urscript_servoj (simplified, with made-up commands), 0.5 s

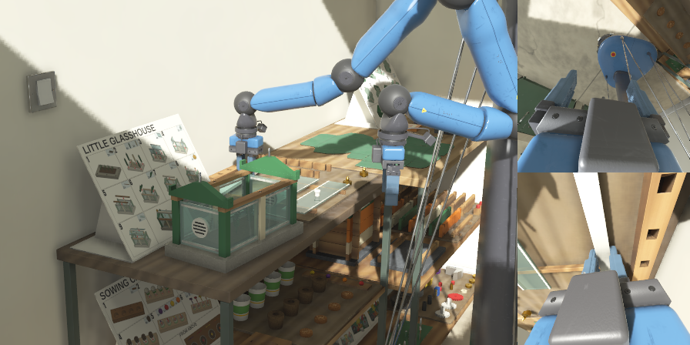R joints 9 32 46 0 -79 -81, 603 -296 32, 0 0 -100, 95 -31 0, 23. L joints 15 -35 142 0 -107 -15, 212 251 155, 0 0 -100, 0 -100 0, 94. Torso joints 776. Base. Camera 384 2105 734, 7 -96 -28, -100 -8 1
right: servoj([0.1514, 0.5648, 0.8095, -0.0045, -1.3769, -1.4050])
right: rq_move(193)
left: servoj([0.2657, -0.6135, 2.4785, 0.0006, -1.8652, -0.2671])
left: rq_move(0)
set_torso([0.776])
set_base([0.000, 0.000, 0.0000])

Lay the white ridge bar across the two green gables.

right: servoj([0.1515, 0.5404, 0.9214, -0.0045, -1.4645, -1.4054])
right: rq_move(255)
set_base([0.000, 0.000, -0.0001])
